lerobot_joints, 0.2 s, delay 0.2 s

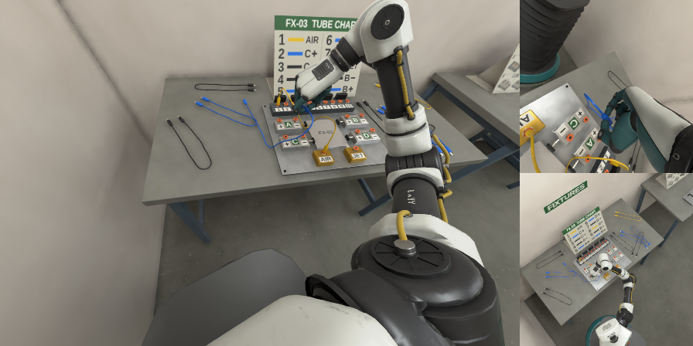R joints 48 62 111 102 -107 -55, 458 -367 173, 23 -10 -97, 3 99 -10, 2, tips 18 35 107, 19 57 108, 6 45 62, -10 43 56, -22 42 51. Torso joints 208. Base. Head -27 48. Camera 142 -40 487, 46 -30 -84, -45 -89 7
{"j1.pos": 47.5, "j2.pos": 62.0, "j3.pos": 110.8, "j4.pos": 102.4, "j5.pos": -107.4, "j6.pos": -55.1, "grip.pos": 2, "thumb_x.pos": 18.3, "thumb_y.pos": 34.5, "thumb_z.pos": 106.7, "index_x.pos": 19.4, "index_y.pos": 57.3, "index_z.pos": 108.3, "middle_x.pos": 6.2, "middle_y.pos": 45.4, "middle_z.pos": 62.3, "ring_x.pos": -10.5, "ring_y.pos": 43.4, "ring_z.pos": 55.5, "little_x.pos": -22.1, "little_y.pos": 42.5, "little_z.pos": 51.0, "t1.pos": 207.6, "forward.pos": 0.0, "left.pos": 0.0, "turn_left.pos": 0.0, "pan.pos": -26.9, "tilt.pos": 48.0}

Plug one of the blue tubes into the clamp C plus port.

{"j1.pos": 47.4, "j2.pos": 62.4, "j3.pos": 110.7, "j4.pos": 102.6, "j5.pos": -107.1, "j6.pos": -55.4, "grip.pos": 0, "thumb_x.pos": 19.5, "thumb_y.pos": 42.5, "thumb_z.pos": 103.2, "index_x.pos": 20.3, "index_y.pos": 49.4, "index_z.pos": 104.1, "middle_x.pos": 6.3, "middle_y.pos": 45.4, "middle_z.pos": 62.3, "ring_x.pos": -10.7, "ring_y.pos": 43.1, "ring_z.pos": 55.4, "little_x.pos": -21.4, "little_y.pos": 41.7, "little_z.pos": 51.6, "t1.pos": 207.6, "forward.pos": -10.6, "left.pos": -17.6, "turn_left.pos": 2.3, "pan.pos": -26.9, "tilt.pos": 48.0}
